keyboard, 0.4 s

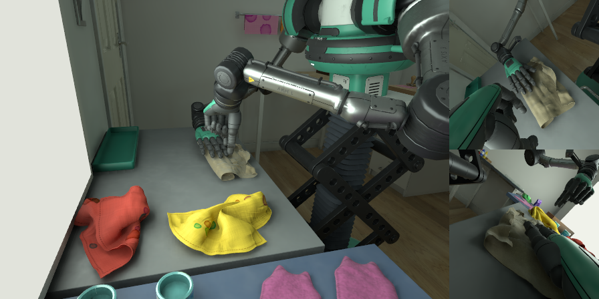R -22 403 835, 15 89 -43, 28 -45 -85, 30, tips 55 104 74, 27 144 97, 4 153 101, -17 145 97, -40 123 85. L 14 252 625, 1 100 1, 20 1 -98, 25, tips 15 -19 124, 15 -74 125, 6 -43 74, -10 -40 66, -21 -39 59. Base. Camera 1089, 1 39 92, 100 -2 0

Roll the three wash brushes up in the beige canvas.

R> f2 x1
